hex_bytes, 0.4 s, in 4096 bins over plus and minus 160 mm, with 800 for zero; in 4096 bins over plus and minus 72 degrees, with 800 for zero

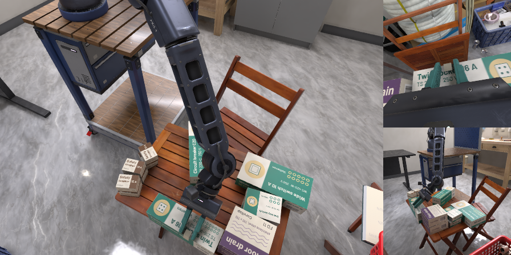R -8 718 168, -39 60 -70, -87 0 48, 29. Camera 1331, 0 79 61, 100 0 0

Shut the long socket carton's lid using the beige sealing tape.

84E8037A9800800800A9C
